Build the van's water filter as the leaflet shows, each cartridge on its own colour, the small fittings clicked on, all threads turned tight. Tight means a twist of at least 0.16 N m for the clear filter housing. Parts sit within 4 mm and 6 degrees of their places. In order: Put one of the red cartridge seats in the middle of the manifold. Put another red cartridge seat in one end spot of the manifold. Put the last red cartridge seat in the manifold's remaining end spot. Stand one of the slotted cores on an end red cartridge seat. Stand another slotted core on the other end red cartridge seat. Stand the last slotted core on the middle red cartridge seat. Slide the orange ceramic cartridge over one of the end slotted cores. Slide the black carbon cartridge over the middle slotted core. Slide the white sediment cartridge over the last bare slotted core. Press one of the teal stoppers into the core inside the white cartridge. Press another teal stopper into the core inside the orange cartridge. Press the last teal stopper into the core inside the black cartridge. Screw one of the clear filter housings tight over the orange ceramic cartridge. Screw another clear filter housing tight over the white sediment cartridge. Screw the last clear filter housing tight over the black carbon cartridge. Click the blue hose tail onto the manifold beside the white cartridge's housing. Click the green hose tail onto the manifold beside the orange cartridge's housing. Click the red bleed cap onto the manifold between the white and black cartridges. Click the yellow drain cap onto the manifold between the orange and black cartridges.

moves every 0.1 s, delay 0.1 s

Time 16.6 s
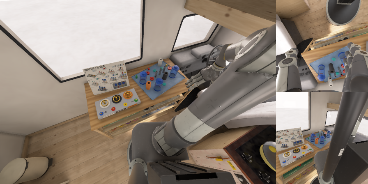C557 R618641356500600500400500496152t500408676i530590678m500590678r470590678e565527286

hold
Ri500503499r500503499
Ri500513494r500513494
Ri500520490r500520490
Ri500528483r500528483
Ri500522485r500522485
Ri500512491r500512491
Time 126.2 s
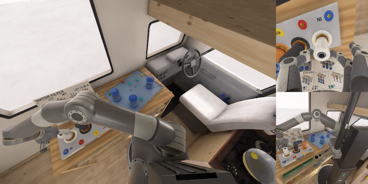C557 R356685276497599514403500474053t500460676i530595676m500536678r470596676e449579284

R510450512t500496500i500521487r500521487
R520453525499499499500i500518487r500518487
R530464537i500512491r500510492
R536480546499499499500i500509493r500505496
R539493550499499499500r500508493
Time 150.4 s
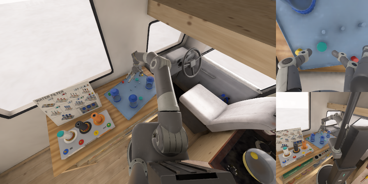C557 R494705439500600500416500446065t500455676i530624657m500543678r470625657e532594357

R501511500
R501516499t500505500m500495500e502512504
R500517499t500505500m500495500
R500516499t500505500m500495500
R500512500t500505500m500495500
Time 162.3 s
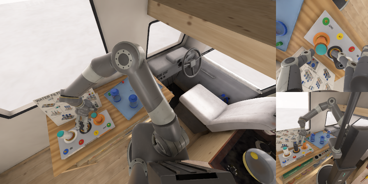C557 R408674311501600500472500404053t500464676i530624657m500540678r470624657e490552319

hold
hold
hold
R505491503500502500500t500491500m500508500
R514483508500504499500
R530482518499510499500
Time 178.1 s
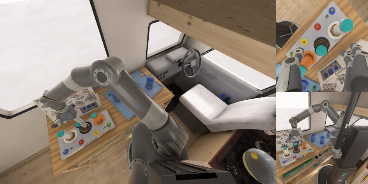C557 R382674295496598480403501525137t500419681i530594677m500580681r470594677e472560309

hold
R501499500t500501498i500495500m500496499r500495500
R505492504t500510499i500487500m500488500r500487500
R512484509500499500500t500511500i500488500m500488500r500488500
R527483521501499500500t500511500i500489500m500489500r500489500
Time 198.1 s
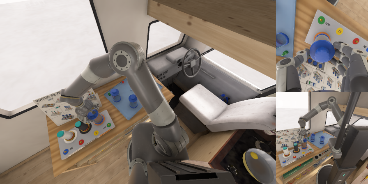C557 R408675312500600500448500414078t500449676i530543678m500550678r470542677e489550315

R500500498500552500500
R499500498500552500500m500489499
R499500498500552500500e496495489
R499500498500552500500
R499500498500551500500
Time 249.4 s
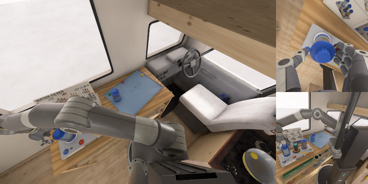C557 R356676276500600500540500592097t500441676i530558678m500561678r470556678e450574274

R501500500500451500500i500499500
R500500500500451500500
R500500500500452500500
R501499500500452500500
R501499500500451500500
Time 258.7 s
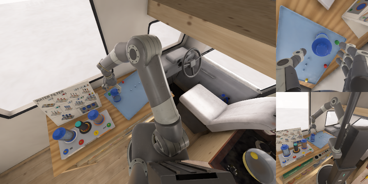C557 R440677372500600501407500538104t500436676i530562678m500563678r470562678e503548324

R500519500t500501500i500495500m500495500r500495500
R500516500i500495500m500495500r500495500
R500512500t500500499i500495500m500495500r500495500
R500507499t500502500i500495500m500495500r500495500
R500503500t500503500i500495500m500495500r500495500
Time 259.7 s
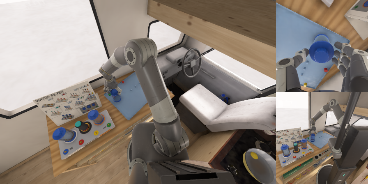C557 R441687372500600501407500538082t500445676i530548678m500550678r470547678e501553327

Rt500499500i500495500r500495500
Rt500499500i500495500r500495500
Ri500495500r500495500
Ri500495500r500495500
Ri500495500r500499500
Rt500504500i500499500m500498500r500499500
Rt500511499i500497499m500495499r500496499
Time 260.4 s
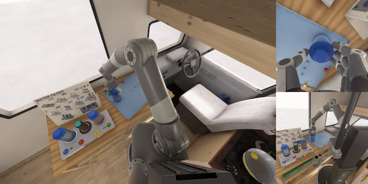C557 R441687372500600501407500538084t500445676i530539678m500552678r470540678e501553327

Rt500518498i500494498m500491499r500492498
R500498500t500519498i500491498m500491499r500491498
R500491500t500520498i500489499m500490500r500489499
R500482500
R501475500r500489498
R501475500i500489498m500490499
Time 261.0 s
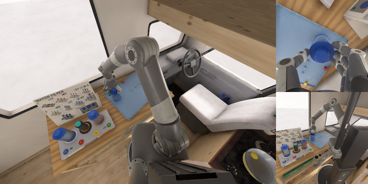C557 R441683372500600501407499538078t500448676i530539678m500549678r470539678e502551325

R500484500
hold
hold
hold
R501487500
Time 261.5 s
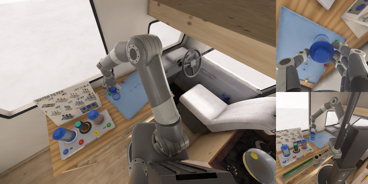C557 R441676372500600501407500538078t500448676i530539678m500549678r470539678e504548323

R500473499
R497458496500498500500
R494447491499496500500
R487443482499491500500
R480446473500485500500
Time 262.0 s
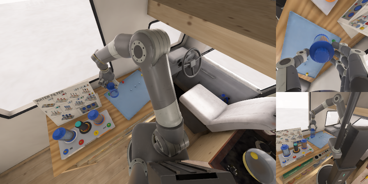C557 R439656369499600500406499533078t500448676i530539678m500549678r470539678e507541316

R473454464500478499500
R469462458500473499500
R466471455500468500500
R466479455499465500500
R467485456499464499500
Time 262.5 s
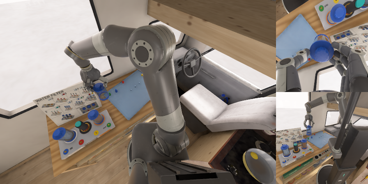C557 R424635350499600501400499490077t500448676i530538678m500549678r470538678e507534305

R468489457500464500500
R469493458500464500500
R469494458500464500500
R468496457500464500500
R467497456500465500500
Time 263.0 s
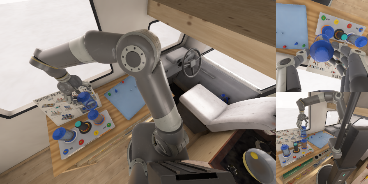C557 R405630324500600500436500423077t500449676i530538678m500549678r470538678e499536303

R465500453499465500500
R464504452499466501500
R466514455500471501500
R471522460500478501500
R483525475500487501500
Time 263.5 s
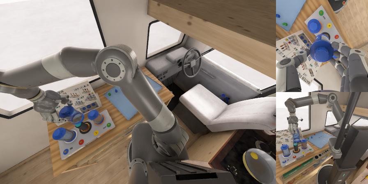C557 R386634298500600500493500400077t500449676i530538678m500549678r470538678e484544301

R494522491e490511506
R500512500e497506507
R501503502499500501500e500501502
Re500499500
R501499499500500500500
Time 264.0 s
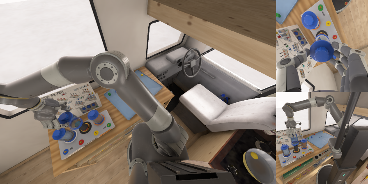C557 R382641294500600500501500400077t500449676i530538678m500549678r470538678e478549302

hold
hold
hold
R500506501501500499500
R500514501
R499523500501500499500
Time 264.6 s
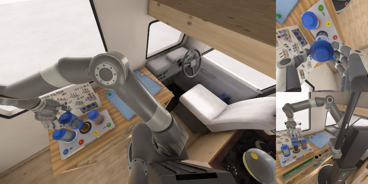C557 R382643294501600501501501400077t500449676i530538678m500549678r470538678e478550302

R500529500
R500534499
R501536500
R501535500
R500532500
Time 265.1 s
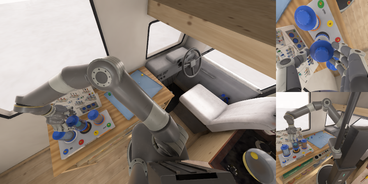C557 R382660294502600501501501400077t500449676i530538678m500549678r470538678e473556304

R500524500
R501516500
R501511500
R500508500
R500505500
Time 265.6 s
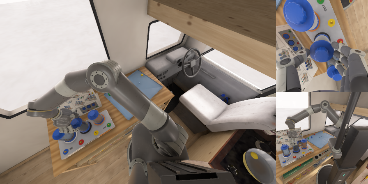C557 R382673294501600501501501400077t500449676i530538678m500549678r470538678e469561306

hold
hold
R500503501499504500500t500516498i500490498m500491499r500491499
R500503501499509500500t500515498i500491498m500492499r500492499
R500503501500517500500t500514498i500492498
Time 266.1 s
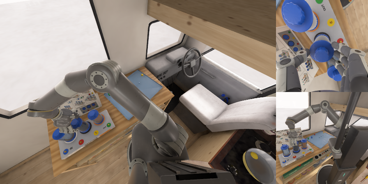C557 R382673294501600501496501400077t500449676i530538678m500549678r470538678e469561306

R499503501500526500500t500514499m500493499
R499503501499537500500t500513499r500493499e498500498
R500503501499546500500
R500503502499550500500t500513499i500493499
R500503502500551500500
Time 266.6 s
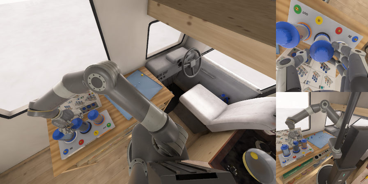C557 R382673294501600501444501417077t500449676i530538678m500549678r470538678e469560304

R500503502500551500500
R500503501499551500500t500512499m500494500
R500503501499551501500
R500503501500551501500
R501503501500551500500
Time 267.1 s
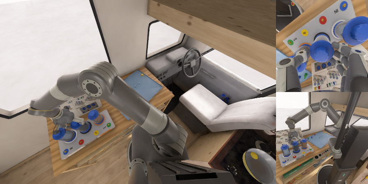C557 R382673294501600499400501510077t500448676i530538678m500549678r470538678e468557298

R501503501500551500500
R501503501500551501500
R501503501500551501500
R501503501500551501500
R501503501500551500500e499497488
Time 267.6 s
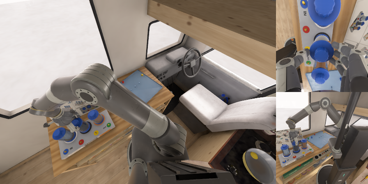C557 R382673294499600498453501588077t500448676i530538678m500549678r470538678e467554291

R501503500500551500500
R501503500501551500500
R501503500501551500500
R500503500501551500500
R500503500500551500500
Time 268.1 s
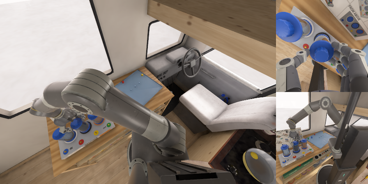C557 R382673294498600499547501588077t500448676i530538678m500549678r470538678e466552283

R500503500500550500500
R500503500501544500500
R500503500501537500500
R500503500501527500500
R500503500500518499500
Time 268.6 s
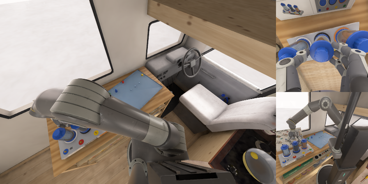C557 R382673294498600501595502531077t500448676i530538678m500549678r470538678e465551274

R500503500500509499500
hold
hold
R500503500500499500500t500509500i500495500m500495500r500495500
R500503501500497499500t500503500i500498500m500498500r500498500
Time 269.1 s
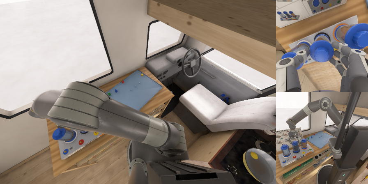C557 R382673294498600501599502515077t500448676i530538678m500549678r470538678e464552272

R500503501500491499500t500499500i500501500m500501500r500501500
R500504500500483500500t500498500i500502500m500502500r500502500
R500503501500472500500t500497500i500503500m500503500r500503500
R500502501500463499500t500496500i500504500m500504500r500504500
R500500500500456499500t500489500i500517500m500510500r500519500
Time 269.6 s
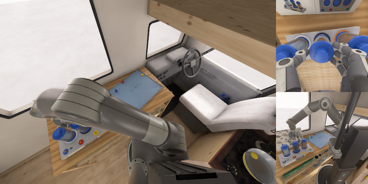C557 R382674294498600501591501541082t500446676i530541678m500551678r470541678e465552275

R500499500500452500500t500489500m500506500r500519500
R500499500500451500500t500495500m500503500r500513500e504500520
R500500500500451500500t500502500r500503500
R499500501499451500500
R500500500500451500500r500499500
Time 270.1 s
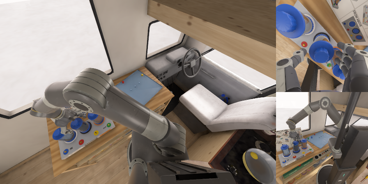C557 R382675294499600500514500599097t500438676i530557678m500558678r470558678e466553284

R500500500500451500500
R501500500500451500500
R500500500500451500500
R500500500500450499500
R500500500500450499500
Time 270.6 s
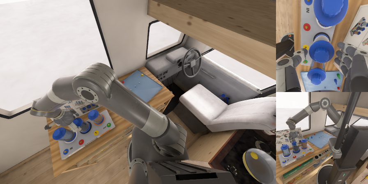C557 R382675294499600499434500575095t500440676i530557678m500558678r470558678e467554292

R500500500500451500500
R500500500500451500500
R501500500500451500500
R500500499500451500500
R500500500500451500500
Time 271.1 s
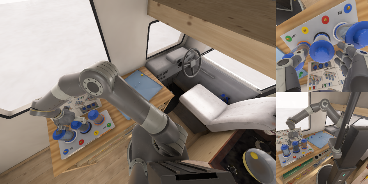C557 R382675294500600500401500488095t500440676i530557678m500558678r470558678e468557299

R500500500500450500500
R501500500500450500500
R501499500500451500500
R500500500500451500500
R500500500500451500500
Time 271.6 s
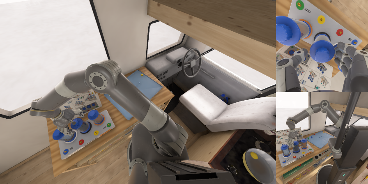C557 R382674294500600500462500408095t500440676i530557678m500558678r470558678e469560305

R500500500500452500500
R501500500500457500500e502507511
R501500500500463500500
R500500500500473500500
R500500499500484500500
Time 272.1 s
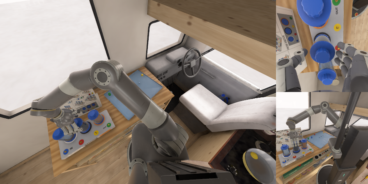C557 R382674294500600500541500409095t500440676i530557678m500558678r470558678e470563310

R500500500500493500500
hold
hold
hold
Rt500504500i500496500m500496500r500496500
R501500500500501500500t500511500i500488500m500488500r500488500
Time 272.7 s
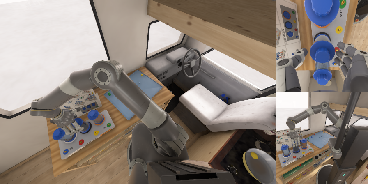C557 R382674294500600500550500414095t500440676i530557678m500558678r470558678e470564311

R501500500500503500500t500511500i500488500m500488500
R500500500500505500500t500509500i500488500m500488500r500488500
R500499500500510500500t500501500i500488500m500501500r500488500
R500500500500517500500t500501500i500500499m500499500r500500499
R500500500500528500500t500506500i500501500m500496500r500501500
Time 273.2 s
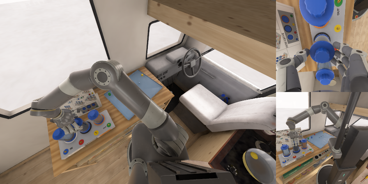C557 R382674294500600500539500408081t500447676i530541678m500552678r470542678e470563310

R500500500500537500500t500512499i500500499m500493499r500500499
R500500500500543500500t500512499i500497500m500492500r500497500
R500500500500547500500t500513498i500495499m500490499r500495499
R500500499500549500500i500494499m500488499r500495499
R499499499500550500500
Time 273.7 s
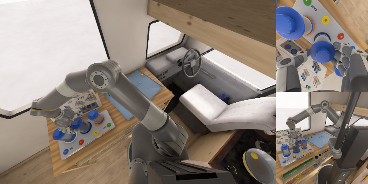C557 R382675294500600500462500407078t500450676i530542678m500552678r470543678e469561306

R499499500501549500500i500495500r500496500e499495491
R499499500501549500500t500513499i500496500m500489499
R499499500500549501500
R499499501500549501500
R499500501500549500500
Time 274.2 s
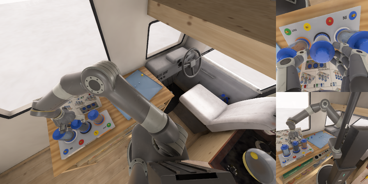C557 R382675294500600500403500478078t500449676i530541678m500551678r470541678e469558301

R499500501500549500500
R499499501500549500500
R499500501500550500500
R499500501501550500500
R500499501501549500500
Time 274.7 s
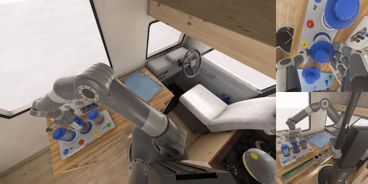C557 R382675294500600499420501560078t500449676i530541678m500550678r470541678e467555293

R500500501500549500500
R500500501500549501500
R500500501501549500500
R500500501500549500500
R500500501500549500500
